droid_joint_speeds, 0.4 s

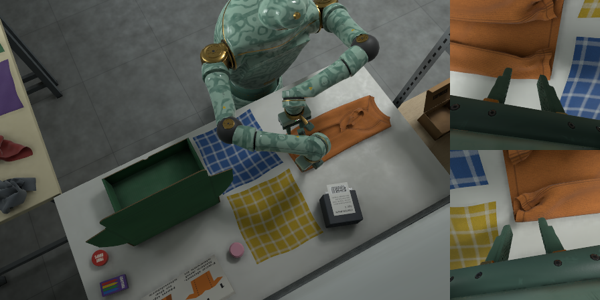R joints 116 21 -87 74 -120 117 4, 621 -100 872, -6 7 -100, -18 98 8, 44. L joints 136 -4 -103 92 137 -96 114, 480 -73 877, 14 8 -99, -9 -99 -10, 43. Torso joints 138. Base. Camera 938 -533 2210, -35 13 -93, 44 89 -5

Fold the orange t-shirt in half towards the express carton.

[-0.08, 0.02, 0.05, 0.03, -0.05, -0.02, 0.41, 0.60, -0.05, -0.25, -0.07, -0.30, 0.03, 0.03, 0.14, 0.61, 0.000, 0.000, 0.000, 0.000]
